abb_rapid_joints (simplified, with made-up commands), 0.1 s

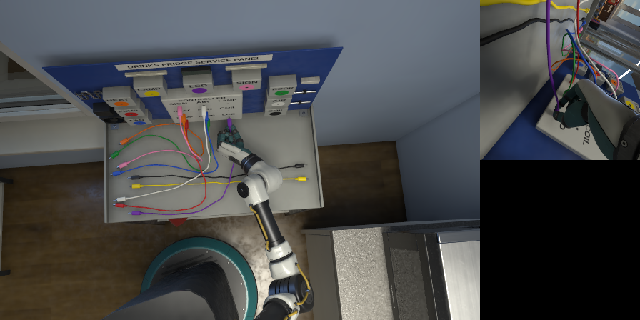R joints -1 33 98 69 -31 -123, 541 -357 84, 91 -27 -31, 24 96 -12, 0, tips 14 38 125, 16 54 126, 6 44 70, -10 40 62, -22 40 56. Torso joints 440. Base. Camera 236 -290 1270, 17 -6 -98, -32 -95 0
MoveAbsJ [-0.9,32.7,97.7,69.2,-30.7,-123.0], v10, fine, tool0;
g_MoveTo 0.0;
Set_thumb [14.1,37.6,124.5];
Set_index [16.1,54.4,125.9];
Set_middle [6.4,44.1,69.7];
Set_ring [-9.8,40.4,62.3];
Set_little [-21.6,39.7,56.3];
Set_torso [440.2];
Set_base [0.0,0.0,0.0];

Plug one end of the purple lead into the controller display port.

MoveAbsJ [5.4,31.2,91.1,72.1,-33.0,-128.2], v300, fine, tool0;
g_MoveTo 0.2;
Set_thumb [15.2,47.8,121.6];
Set_index [17.2,45.2,122.9];
Set_middle [6.3,44.1,69.6];
Set_ring [-9.9,40.3,62.4];
Set_little [-21.3,39.7,56.4];
Set_base [-1.0,0.3,-0.1];
